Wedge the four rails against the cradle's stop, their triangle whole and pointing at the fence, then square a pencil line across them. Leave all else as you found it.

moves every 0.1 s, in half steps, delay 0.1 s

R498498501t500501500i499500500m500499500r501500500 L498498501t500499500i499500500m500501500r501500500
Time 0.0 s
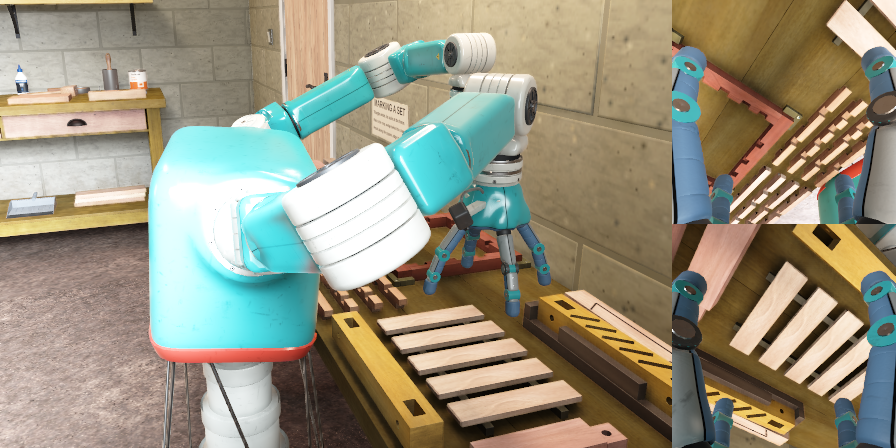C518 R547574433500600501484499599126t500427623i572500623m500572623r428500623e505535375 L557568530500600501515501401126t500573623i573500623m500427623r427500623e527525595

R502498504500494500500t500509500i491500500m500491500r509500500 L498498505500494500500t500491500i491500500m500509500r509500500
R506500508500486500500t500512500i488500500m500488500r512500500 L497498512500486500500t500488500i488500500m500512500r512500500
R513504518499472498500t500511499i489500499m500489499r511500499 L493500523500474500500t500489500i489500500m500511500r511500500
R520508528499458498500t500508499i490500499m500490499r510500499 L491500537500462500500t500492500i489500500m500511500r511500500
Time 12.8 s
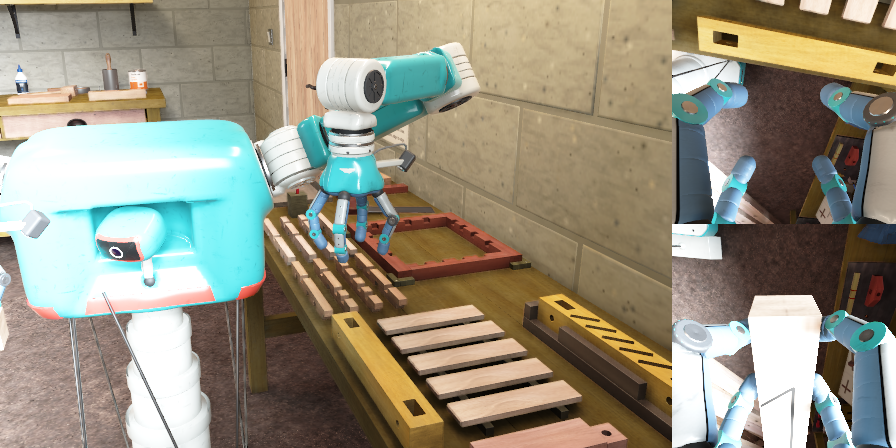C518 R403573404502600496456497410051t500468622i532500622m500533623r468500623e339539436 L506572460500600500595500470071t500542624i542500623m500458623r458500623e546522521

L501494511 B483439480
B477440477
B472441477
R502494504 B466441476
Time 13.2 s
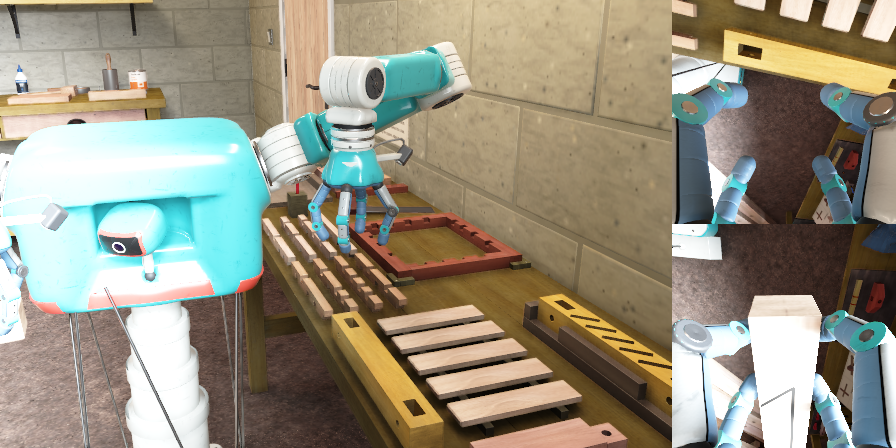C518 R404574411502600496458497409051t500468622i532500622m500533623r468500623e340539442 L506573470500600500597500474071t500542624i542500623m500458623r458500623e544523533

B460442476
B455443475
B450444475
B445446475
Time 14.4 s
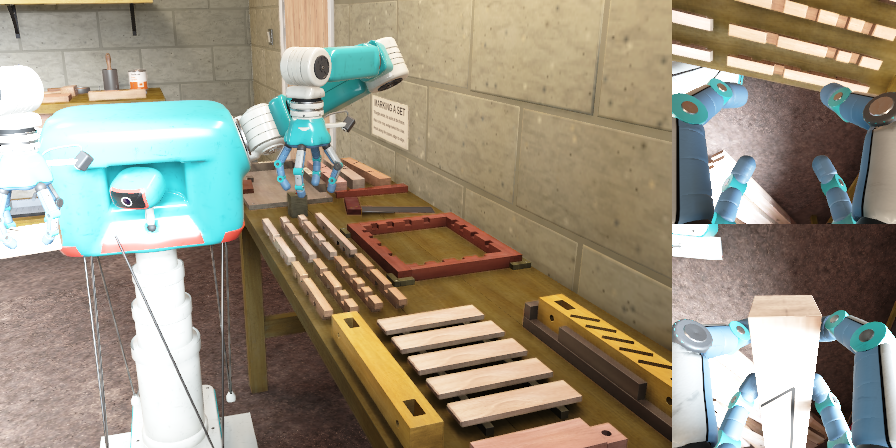C518 R385573484502600496458497409051t500468622i532500622m500533623r468500623e320539515 L486573544500600500597500474071t500542624i542500623m500458623r458500623e524523606

B432458472
B433460472
B436461472
B439462471
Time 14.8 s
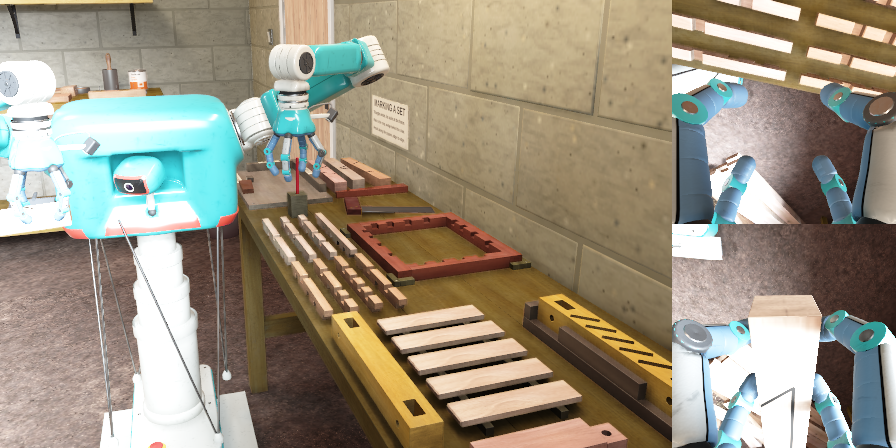C518 R378573510502600496458497409051t500468622i532500622m500533623r468500623e312539545 L479573570500600500597500474071t500542624i542500623m500458623r458500623e516523636

B443464471
R501496502 L501498502 B448465472
B452466472
B457466472
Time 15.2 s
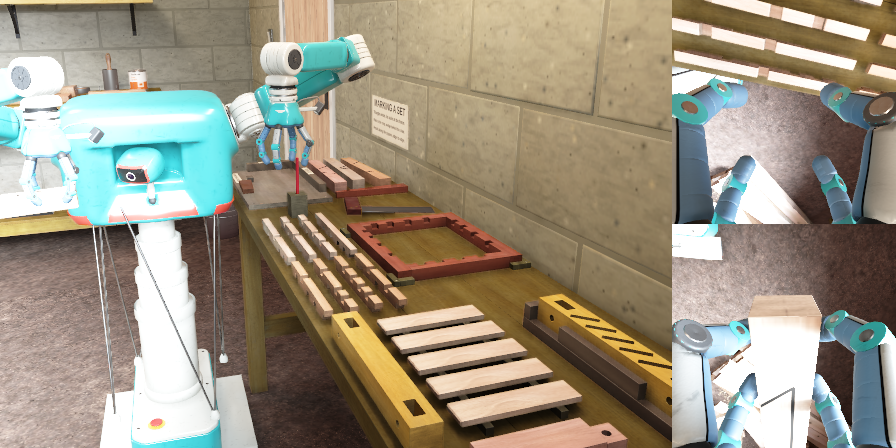C518 R371573536502600496458497409051t500468622i532500622m500533623r468500623e306539570 L472573595500600500597500474071t500542624i542500623m500458623r458500623e510523660

B464467471
B470468471
B475468472
Rt500526488i461500478m500459475 B482468472
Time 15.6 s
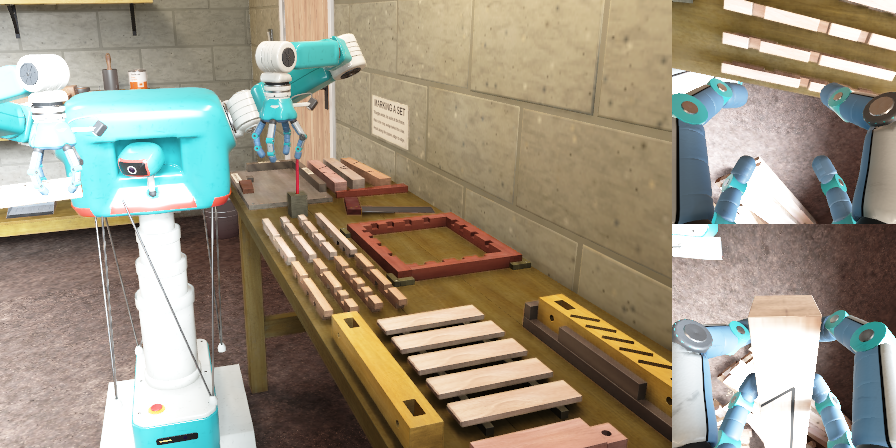C518 R366573555502600496458497409051t500468622i532500622m500533623r468500623e301539587 L467573614500600500596500474071t500542624i542500623m500458623r458500623e505523677

B490469472
B496469472
B500468480
B501467498
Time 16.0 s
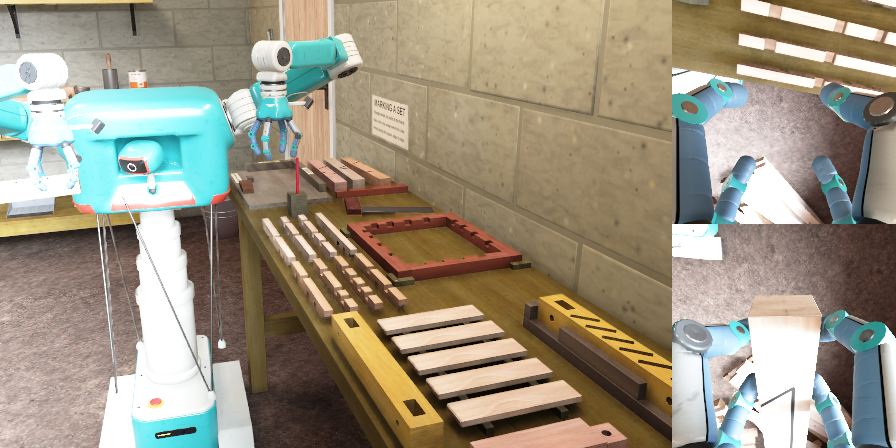C518 R361573561501600496456497410051t500468622i532500622m500533623r468500623e297539594 L464573617500600500596500471071t500542624i542500623m500458623r458500623e504523679

R502494504 L503496505 B500467518
R505492506 B498467528
B497469528
R500496500 B497471529
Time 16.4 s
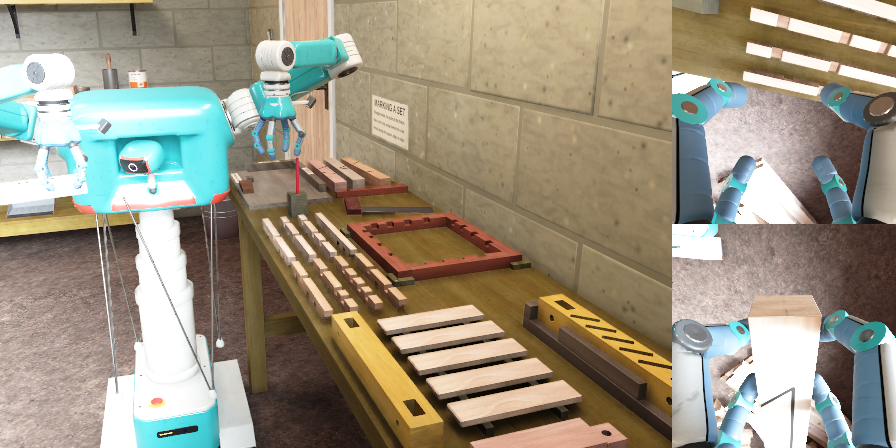C518 R366573562502600496459497409051t500468622i532500622m500533623r468500623e302539591 L467573622500600500597500475071t500542624i542500623m500458623r458500623e503523688

L500500500 B496472537
B495473548
R503494507499498503500 B493476549
B492478553
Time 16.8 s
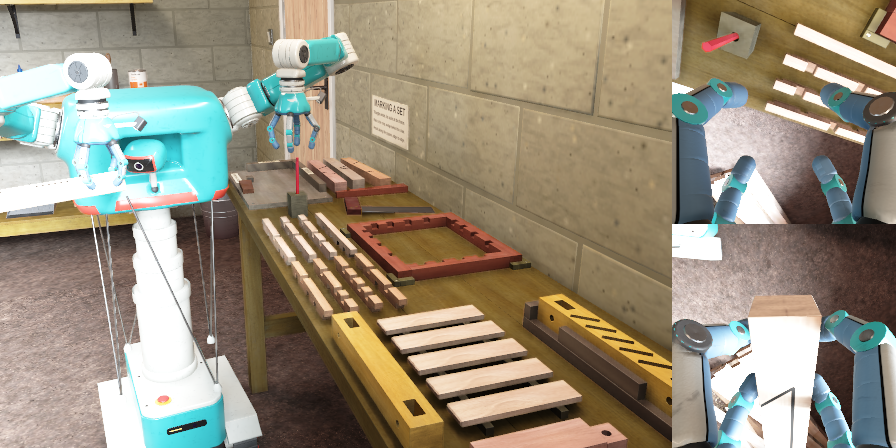C518 R386573566502600496475497403051t500468622i532500622m500533623r468500623e317539585 L475573643500600500600500491071t500542624i542500623m500458623r458500623e501523711

R500498500 L500496500 B491480559
B490483563
R501496502 L501498502 B489486566
B489489569
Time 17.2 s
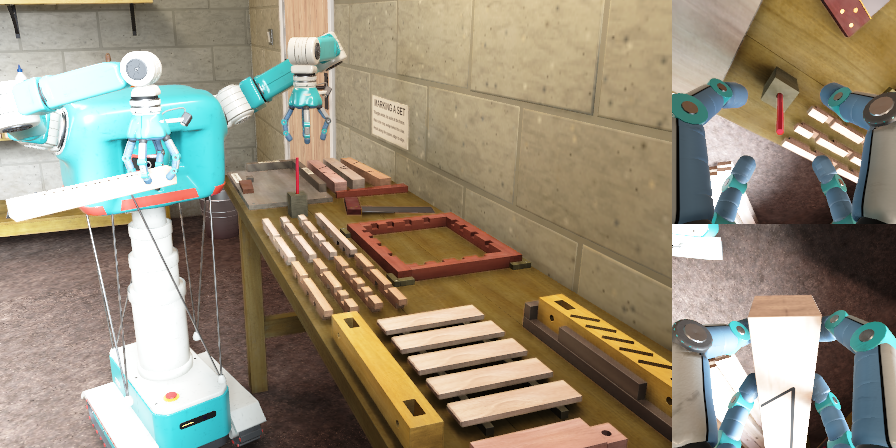C518 R407573574503600497494497400051t500468622i532500622m500533623r468500623e338539580 L480573666500600500600500510071t500542624i542500623m500458623r458500623e492523741

L501498502 B489491572
R501496502 B489494574
B489497574
B490500574
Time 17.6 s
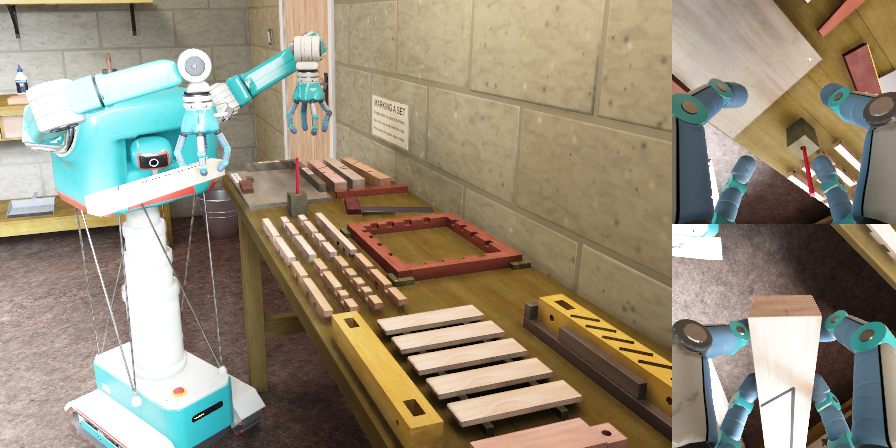C518 R432573592504600498519497402051t500468622i532500622m500533623r468500623e361539580 L481573699500600500594500534071t500542624i542500623m500458623r458500623e475523772

R500496500 B491503574
B492505574
B493507572
B495510567
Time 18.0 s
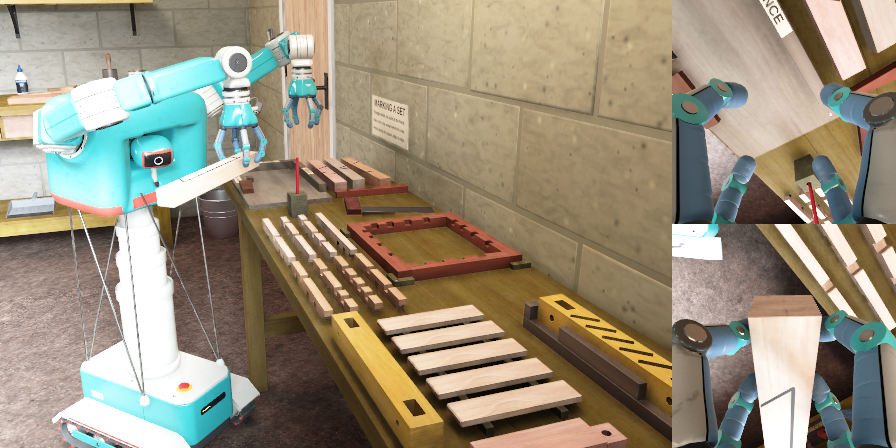C518 R449573611504600498538497408051t500468622i532500622m500533623r468500623e382539585 L475573725500600500585500553071t500542624i542500623m500458623r458500623e455523795

B495512560
B495514551
B496516545
B496517538
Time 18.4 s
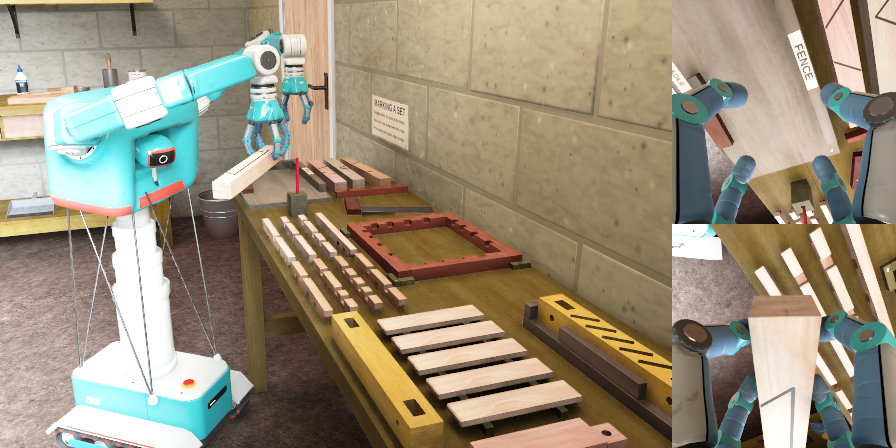C518 R460573625504600499552497414051t500468622i532500622m500533623r468500623e400539590 L469573742500600500576500564071t500542624i542500623m500458623r458500623e436523810

B496519526
R497496497 B497520519
L496496500 B498521510
hold
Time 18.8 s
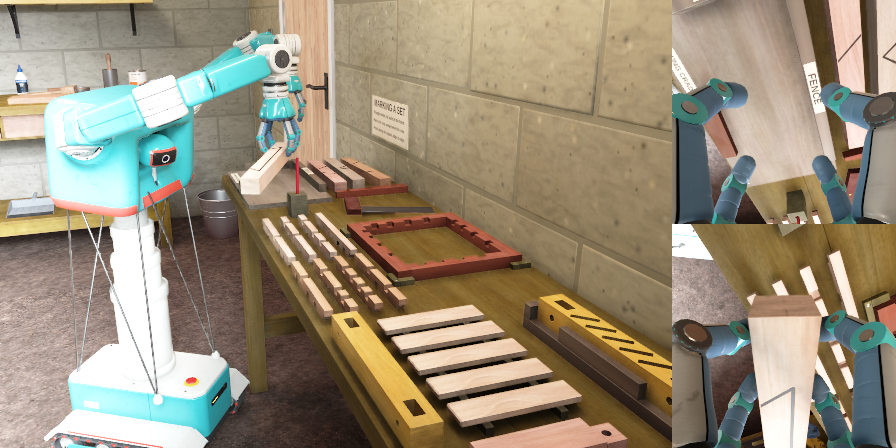C518 R467573636504600499560497420051t500468622i532500622m500533623r468500623e408539594 L463573753500600500570500572071t500542624i542500623m500458623r458500623e426523816

R497496497
hold
hold
hold
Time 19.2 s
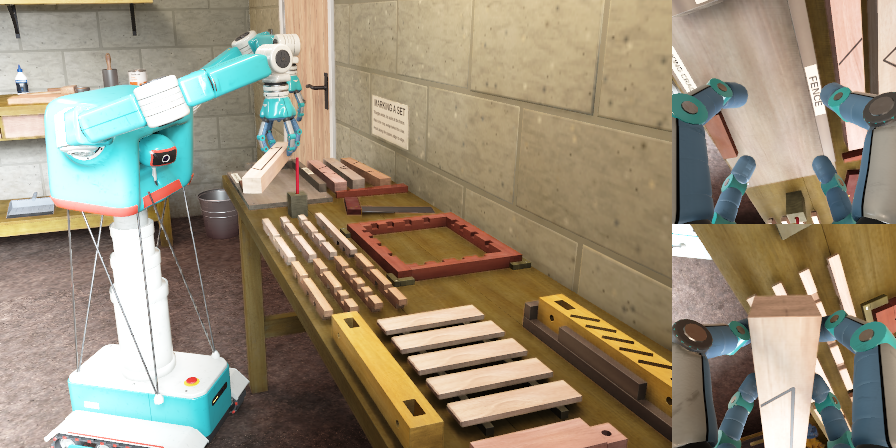C518 R467573636504600499560497420051t500468622i532500622m500533623r468500623e408539594 L463573753500600500569500572071t500542624i542500623m500458623r458500623e426523817

hold
L509504500500498500500 B500500500
L524516500500496500500
L547530501500492500500
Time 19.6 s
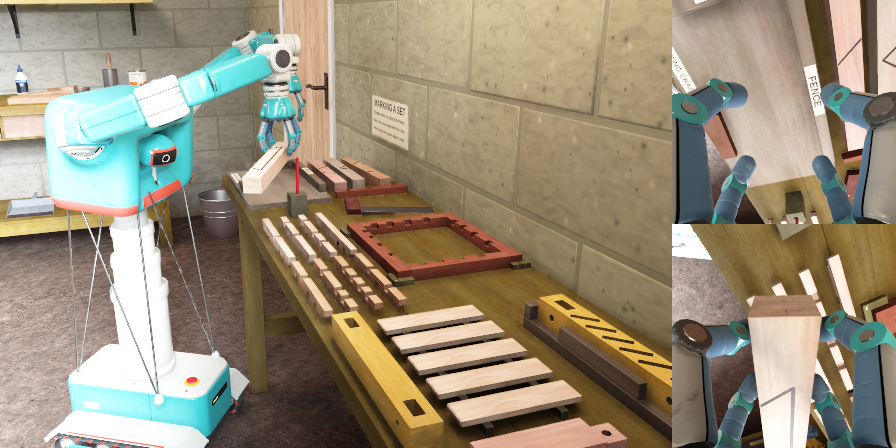C518 R467573636504600499560497420051t500468622i532500622m500533623r468500623e409539594 L464573753500600500569500572071t500542624i542500623m500458623r458500623e427523816

L558538502500488500500
L577552500500484500500
L594564498499482498500
L599568500499480498500
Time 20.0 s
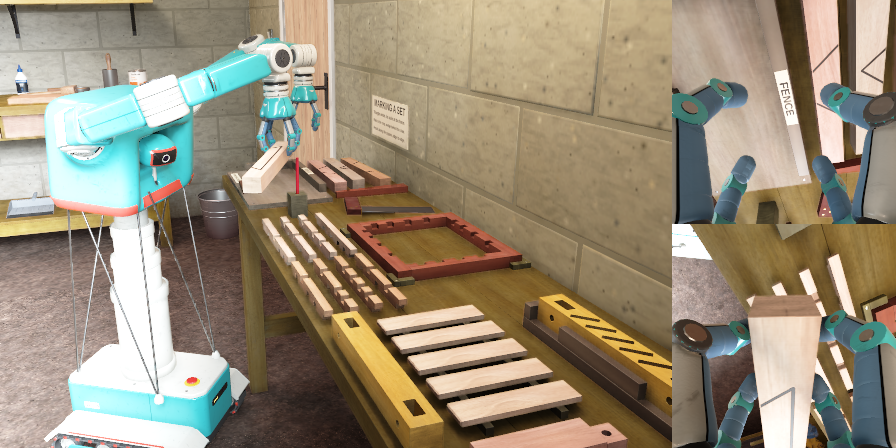C518 R467573636504600499560497420051t500468622i532500622m500533623r468500623e409539594 L477582753499600500563500578071t500542624i542500623m500458623r458500623e434527811

L595564500499480498500
L581556500500484500500
L568546499502488499500
L548532500501490497500e522518466
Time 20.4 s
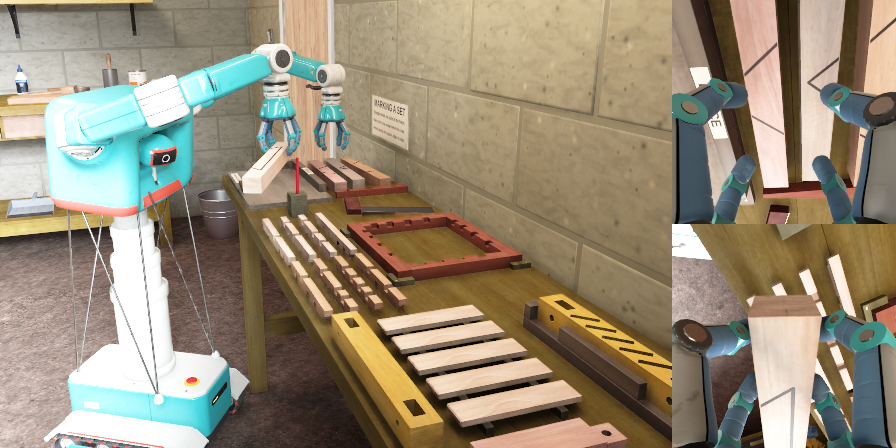C518 R467573636504600499560497420051t500468622i532500622m500533623r468500623e408539594 L498597753499600500551501586071t500542624i542500623m500458623r458500623e444535801

L529518500499494498500
Rt500526489i461499478m500459474r540499474 L513504499
hold
L498496501
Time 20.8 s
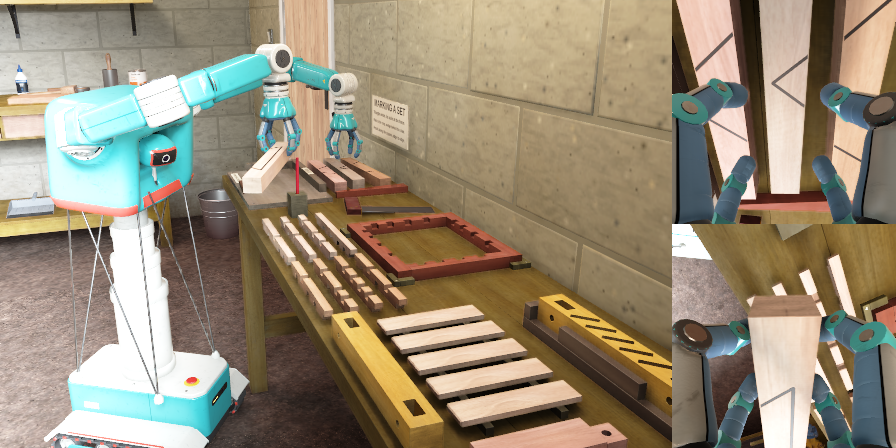C518 R467573636504600499560497420051t500468622i532500622m500533623r468500623e408539594 L506603753500600500547500588071t500542624i542500623m500458623r458500623e447538796

hold
hold
hold
L498512501
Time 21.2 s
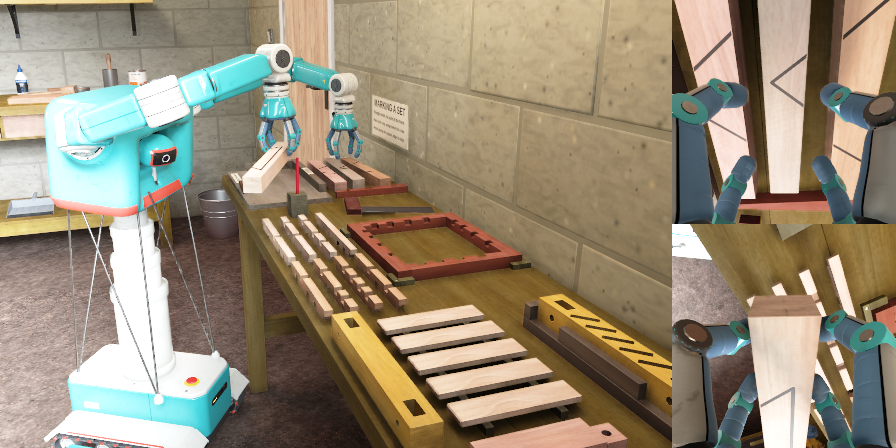C518 R467573636504600499560497420051t500468622i532500622m500533623r468500623e409539594 L506602753500600500547500588071t500542624i542500623m500458623r458500623e447538796

L499528503
L499544503
L501550502
L498546501
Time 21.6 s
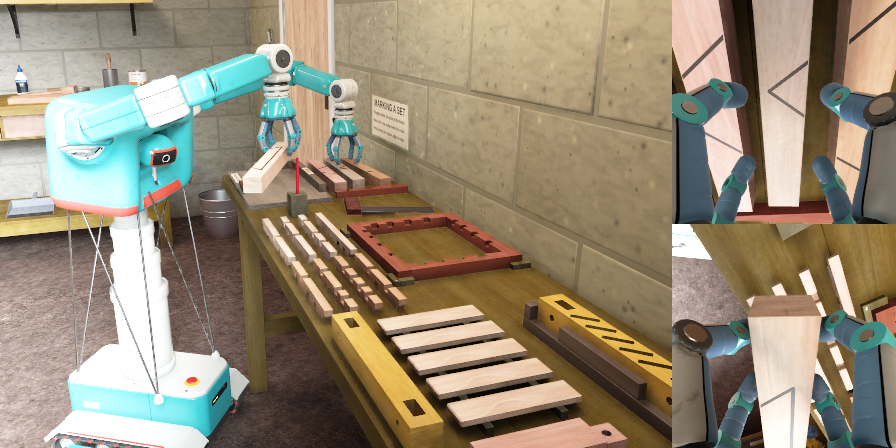C518 R467574636504600500560497420051t500468622i532500622m500533623r468500623e409539594 L506607753500600500547500588071t500542624i542500623m500458623r458500623e448540796

L498532501
L498514501
hold
hold
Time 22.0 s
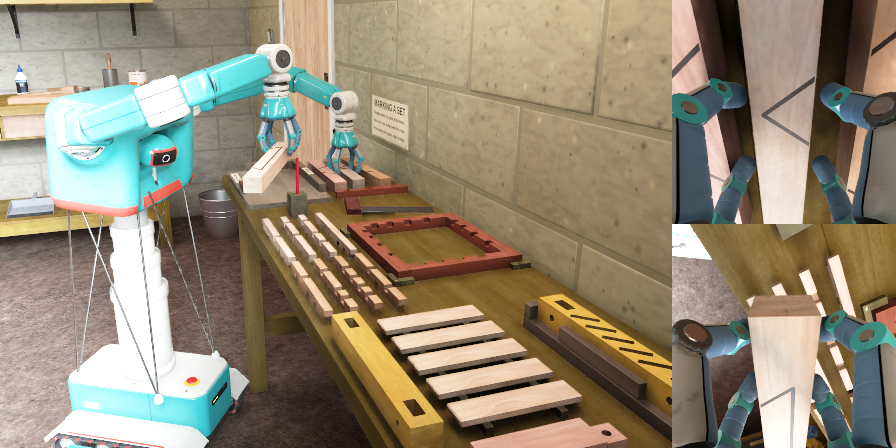C518 R467574636504600500560497420051t500468622i532500622m500533623r468500623e409539594 L506616753500600500547500588071t500542624i542500623m500458623r458500623e449544796

Lt500495500i496500500m500504500r504500500
Lt500488500i488500500m500512500r512500500
Lt500488500i488500500m500512500r512500500
Lt500494500i494500500m500506500r506500500
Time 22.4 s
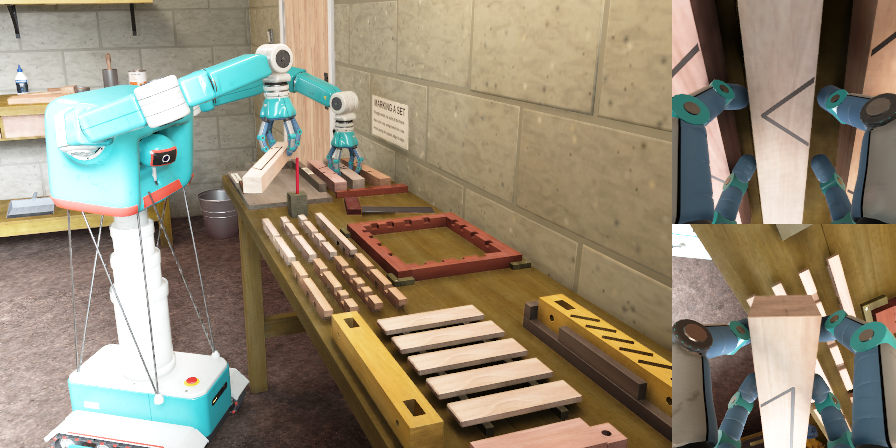C518 R467573636504600499560497420051t500468622i532500622m500533623r468500623e409539594 L506616753500600500547500588067t500540624i540500623m500460623r460500623e449544796

Lt500492497i488500496m500512496r511500496
Lt500480491i470500487m500530487r529500487
Lt500469483i457500475m500542475r541500475
L497496499r540500476
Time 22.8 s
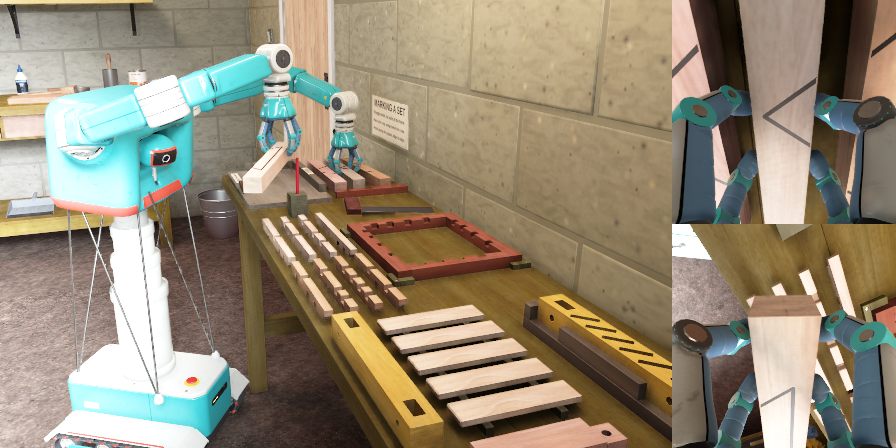C518 R467574636504600499560497420051t500468622i532500622m500533623r468500623e409539594 L506617754500600500547500588052t500532623i533500623m500467623r468500622e449544796

L497492499t500472485r539500477
L498482501m500540477
L498466501t500472486
L497450499
L496436500500502500500
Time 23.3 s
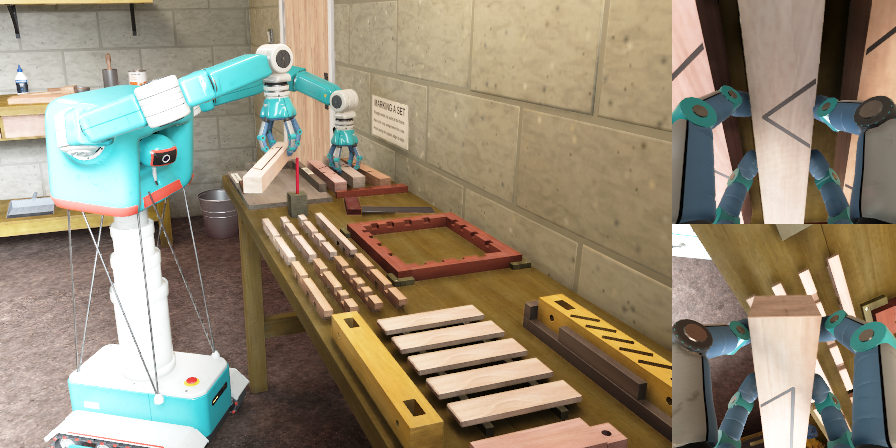C518 R467574636504600499560497420051t500468622i532500622m500533623r468500623e409539594 L506615754500600500547500588050t500531622i533500622m500467622r468500622e449543796

L491436500502514499500
L483444497502530499500
L473462495500552500500
L466480494500568500500
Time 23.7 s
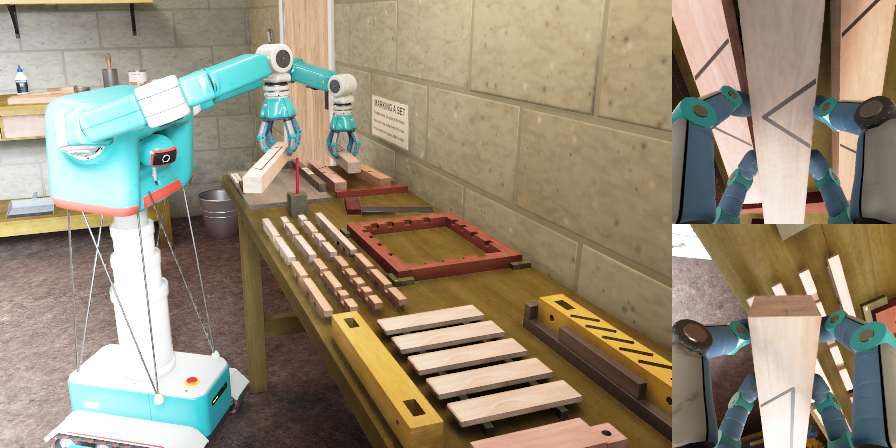C518 R467573636504600499560497420051t500468622i532500622m500533623r468500623e409539594 L504602753500600500556500583050t500531622i533500622m500467622r468500622e447538797

L462492493500578500500
L460494490500580500500e489494518
L460494490501582497500e487492519
L459494492501582497500e490498518
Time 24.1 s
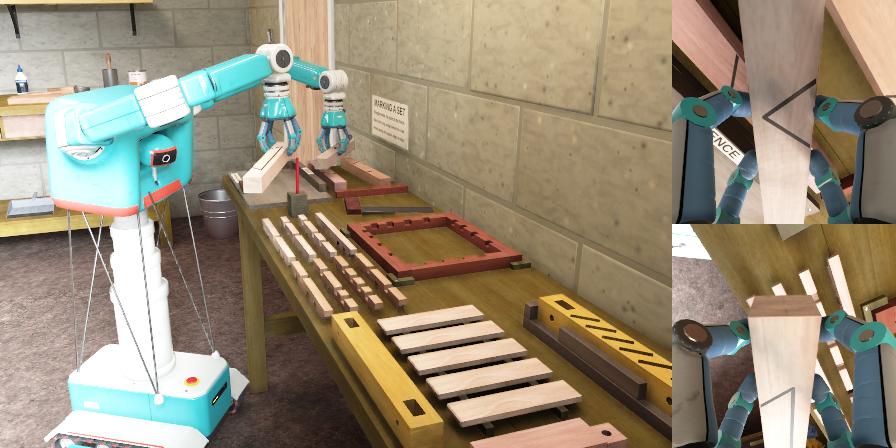C518 R467574636504600499560497420051t500468622i532500622m500533623r468500623e409539594 L497600751500600500592500540050t500531622i533500622m500467622r468500622e444537801

Ri461499479r540499474 L459496492500580500500e490500518
L461496492500580500500e491500515
L461494492500582500500e491500515
L461494492502582499500e492500512
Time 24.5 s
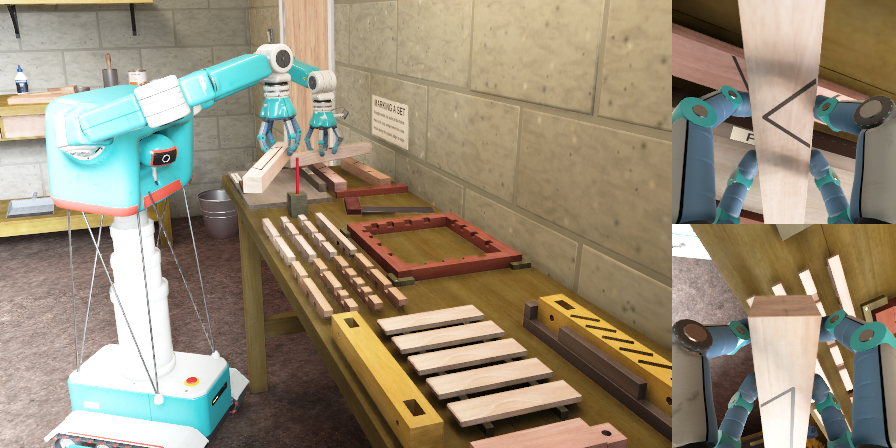C518 R467574636504600500560497420051t500468622i532500622m500533623r468500623e409539594 L488600749500600500598500479050t500531622i533500622m500467622r468500622e442536805

L461496492502582499500e492500512
L458496491500582500500e492500512
L458494491500582500500
Ri461499479r540499474 L461494492500580500500
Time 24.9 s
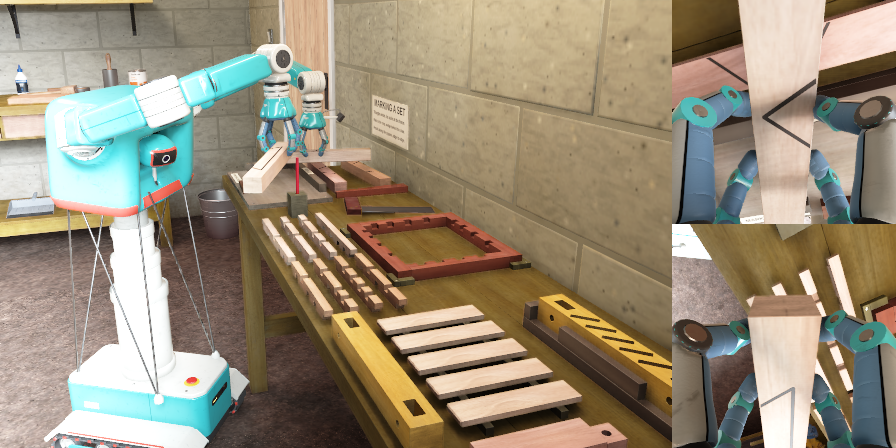C518 R467574636504600500560497420051t500468622i532500622m500533623r468500623e409539594 L480600747500600500567500426050t500531622i533500622m500467622r468500622e440536808

Ri461499479r540499474 L461496492500580500500
Ri461499479r540499474 L461496492499582498500
Ri461499479r540499474 L461496492499580498500
Ri461499479r540499473 L464494493500576500500e495496504
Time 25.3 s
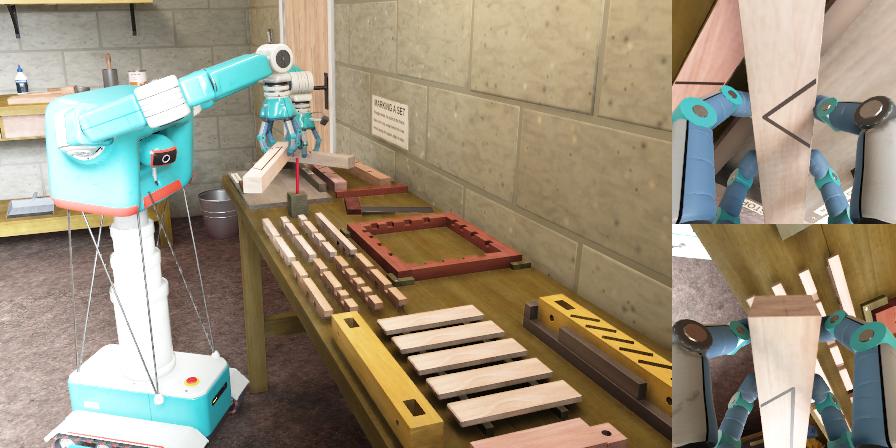C518 R467574636504600500560497420051t500468622i532500622m500533623r468500623e409539594 L472600745500600500512500401050t500531622i533500622m500467622r468500622e439537810

Ri461499479r540499473 L468494493500564500500
Ri461499479r540499474 L473494495500552500500
Ri461499479r540499474 L481496498500536500500
Ri461499479r540499474 L488496499500522500500
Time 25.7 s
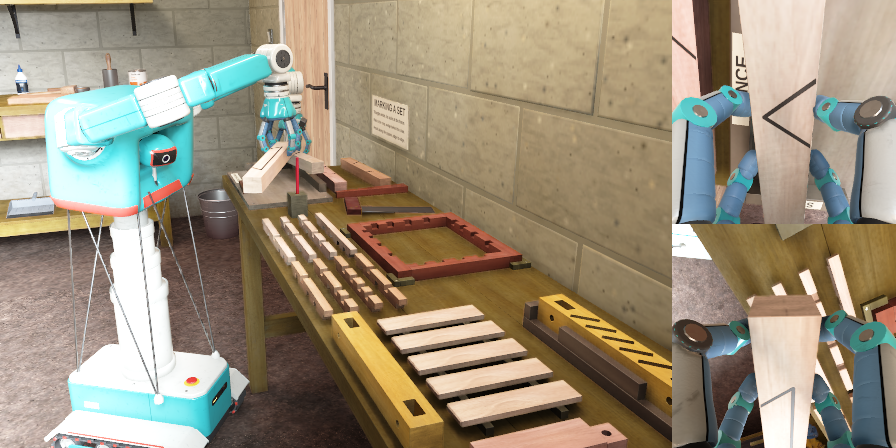C518 R467574636504600500560497420051t500468622i532500622m500533623r468500623e409539594 L465600744500600500463500407050t500531622i533500622m500467622r468500622e439537811

Ri461499479r540499474 L493496499499510498500
Ri461499479r540499474
Ri461499479r540499473
Ri461499479m501459474r540499473 L498494501500500500500
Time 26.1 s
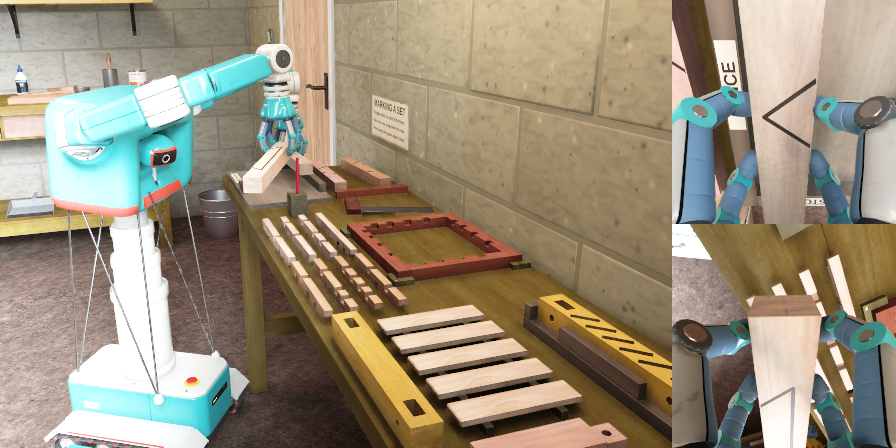C518 R467574636504600500560497420051t500468622i532500622m500533623r468500623e409539594 L464600743500600500454500411050t500531622i533500622m500467622r468500622e438537811

Ri461499479m501459474r540499473
Ri461499479m501459474r540499474 L497496499
Ri461499479m501459474r540499473 L498506501498500501500
Ri461499479m501459474r540499473 L498518501
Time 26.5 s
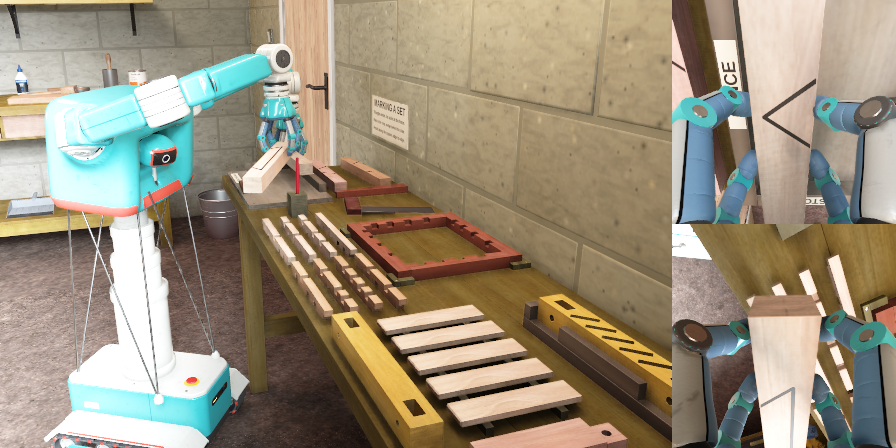C518 R467574636504600499560497420051t500468622i532500622m500533623r468500623e409539594 L464600743500600500454500411050t500531622i533500622m500467622r468500622e438537811

Ri461499479m501459474r540499473 L497534503499502503500
Ri461499479m501459474r540499473 L496544502500502504500
Ri461499479m501459474r540499473 L497542503
Ri461499479m501459474r540499473 L496532506499500503500
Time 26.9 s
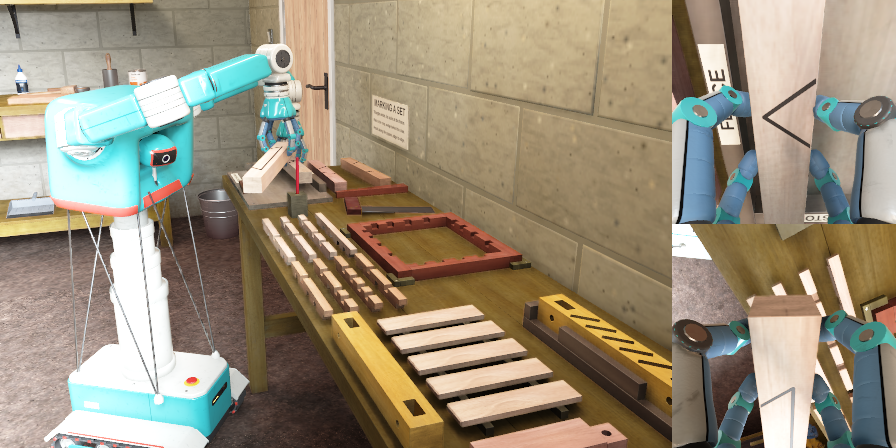C518 R467574636504600500560497420051t500468622i532500622m500533623r468500623e409539594 L463606744498600500453499412050t500531622i533500622m500467622r468500622e440541811

Ri461499479m501459474r540499473 L493518510t500473487i459500476m501540477r539500478
Ri461498479m501459474r540499473 L494506511m501540477
Ri461498479m501459474r540499473 L495500509m501540477
Ri461498479m501459474r540499473 Lm501540477
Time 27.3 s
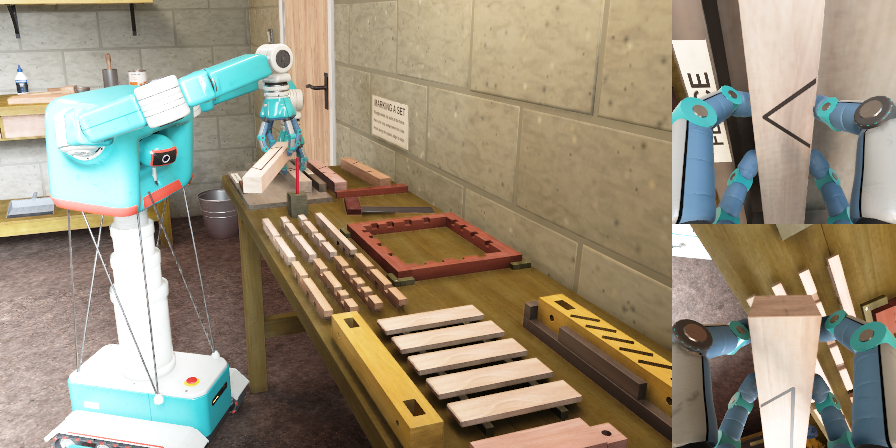C518 R467573636504600500560497420051t500468622i532500622m500533623r468500623e409539594 L463613745496600499453498412050t500531622i533500622m500467622r468500622e440543812

Ri461498479m501459474r540499473 Lm501540477
Ri461498479m501459474r540499473 Lm501540477
Ri461498479m501459474r540499473 Lt500479491i467500484m501532485r531500486
Ri461498479m501459474r540499473 L498500505t500492498i488500497m500512497r512500497
